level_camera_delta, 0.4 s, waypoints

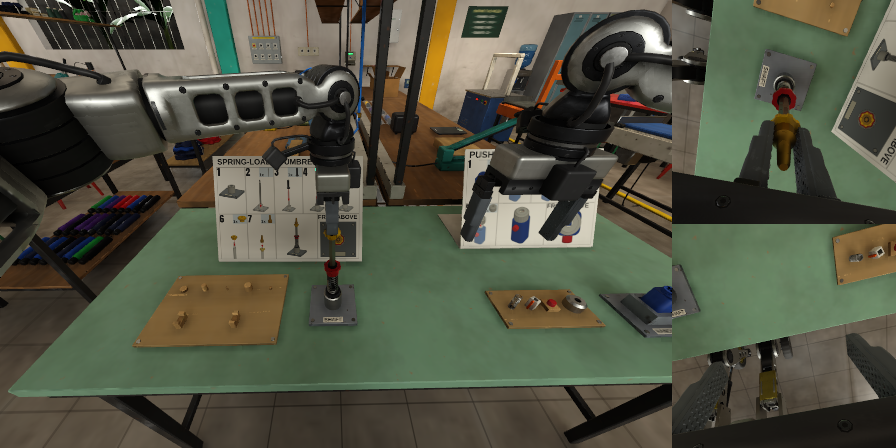R 254 213 271, 0 100 0, 100 0 2, 110. L -8 253 345, 0 100 -1, -7 1 100, 20. Base. Camera 502, 0 59 80, 100 0 0

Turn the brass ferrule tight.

R500500500 L500500500500589500480
